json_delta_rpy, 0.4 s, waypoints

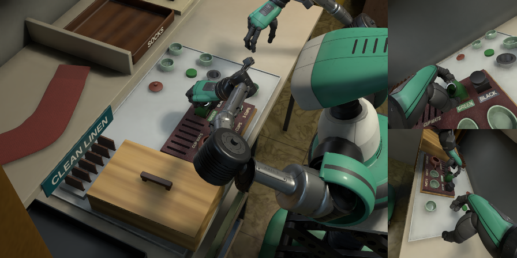R 413 -322 959, 0 1 -100, 58 82 0, 62, tips 15 8 125, 24 85 125, 6 85 125, -10 40 66, -21 39 60. L 518 -62 885, 15 -16 -98, -99 5 -16, 35, tips 15 -21 124, 24 -71 125, 6 -71 125, -10 -43 56, -22 -42 50. Base. Camera 202 840 1866, 24 -61 -76, -93 -36 0

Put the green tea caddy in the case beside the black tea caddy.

{"right": {"position": {"x": -0.2, "y": 0.3, "z": 0.3}, "thumb": {"thumb_x": 0.1, "thumb_y": -0.2, "thumb_z": 0.0}, "index": {"index_x": 0.0, "index_y": 0.2, "index_z": 0.0}, "middle": {"middle_x": 0.0, "middle_y": 0.2, "middle_z": 0.0}, "ring": {"ring_x": 0.0, "ring_y": 0.0, "ring_z": -0.5}, "little": {"little_x": 0.3, "little_y": 0.1, "little_z": -0.3}}, "left": {"position": {"x": -0.7, "y": 0.8, "z": -6.2}, "rotation": {"roll": 3.3, "pitch": 2.3, "yaw": 0.1}, "grip": 0.21, "thumb": {"thumb_x": 2.2, "thumb_y": -19.8, "thumb_z": -4.7}, "index": {"index_x": -1.1, "index_y": 10.0, "index_z": -2.1}, "middle": {"middle_x": -0.7, "middle_y": 9.0, "middle_z": -2.8}, "ring": {"ring_x": -0.1, "ring_y": -0.3, "ring_z": -0.1}, "little": {"little_x": 0.7, "little_y": 0.9, "little_z": 0.5}}}
